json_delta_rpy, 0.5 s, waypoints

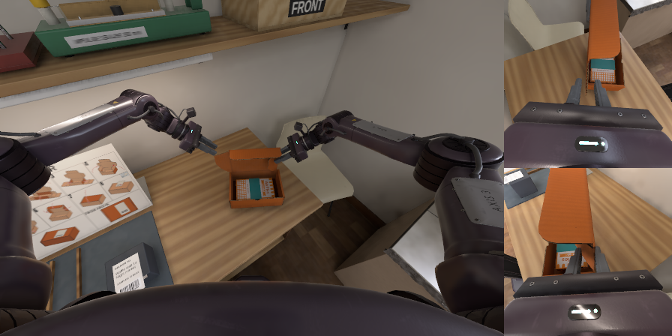R 608 -106 169, -4 79 -62, 100 5 0, 23. L 600 152 230, 4 -71 -70, -100 -5 0, 24. Base. Head 0 52. Camera 132 1 705, 62 0 -79, 0 -100 0

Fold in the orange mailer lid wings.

{"right": {"position": {"x": 5.8, "y": -1.0, "z": -0.2}, "rotation": {"roll": -0.1, "pitch": -0.2, "yaw": -0.4}, "grip": 0.00}, "left": {"position": {"x": 24.2, "y": 9.1, "z": -56.1}, "rotation": {"roll": 0.1, "pitch": 0.0, "yaw": 0.1}, "grip": 0.00}, "base": {"forward": -0.1, "left": 0.2, "turn_left": 0.0}}
